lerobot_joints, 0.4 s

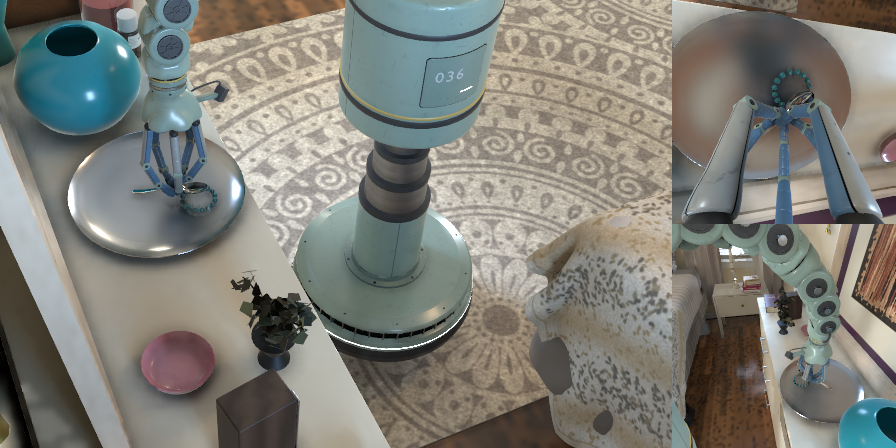R joints 85 21 -1 18 16 14 -44, 157 -541 34, 18 -4 -98, 64 -76 15, 0, tips 0 -2 190, -10 3 179, 3 4 190, -6 8 193, -9 -3 192. Torso joints 228. Camera 1287 -854 1275, -58 32 -75, 42 90 6
{"j1.pos": 84.6, "j2.pos": 21.2, "j3.pos": -1.5, "j4.pos": 17.6, "j5.pos": 16.2, "j6.pos": 14.4, "j7.pos": -44.0, "grip.pos": 0, "thumb_x.pos": 0.0, "thumb_y.pos": -2.3, "thumb_z.pos": 189.6, "index_x.pos": -10.0, "index_y.pos": 3.2, "index_z.pos": 179.0, "middle_x.pos": 2.8, "middle_y.pos": 3.9, "middle_z.pos": 189.8, "ring_x.pos": -6.0, "ring_y.pos": 8.3, "ring_z.pos": 192.8, "little_x.pos": -9.1, "little_y.pos": -2.9, "little_z.pos": 192.2, "t1.pos": 228.4}

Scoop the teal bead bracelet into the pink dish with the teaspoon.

{"j1.pos": 83.7, "j2.pos": 19.2, "j3.pos": -5.0, "j4.pos": 20.6, "j5.pos": 14.7, "j6.pos": 9.8, "j7.pos": -41.3, "grip.pos": 0, "thumb_x.pos": 0.0, "thumb_y.pos": 4.5, "thumb_z.pos": 186.1, "index_x.pos": 1.4, "index_y.pos": -0.5, "index_z.pos": 187.4, "middle_x.pos": -1.9, "middle_y.pos": -2.1, "middle_z.pos": 186.4, "ring_x.pos": 4.3, "ring_y.pos": -6.2, "ring_z.pos": 185.6, "little_x.pos": -6.4, "little_y.pos": -1.7, "little_z.pos": 191.0, "t1.pos": 228.4}
